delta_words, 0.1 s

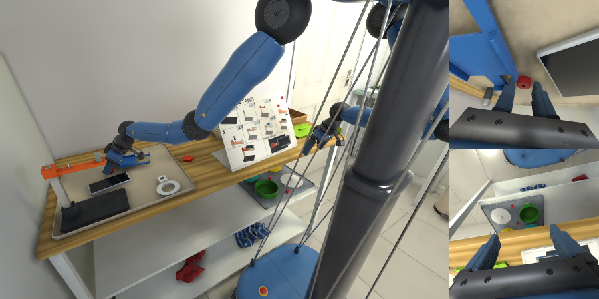R 411 496 861, -18 94 30, -86 0 -51, 94. L -503 512 741, -59 81 2, -4 0 -100, 33. Base. Camera 538, -1 50 87, 100 1 0

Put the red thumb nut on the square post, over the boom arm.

R right 0 L close 8 B500500500
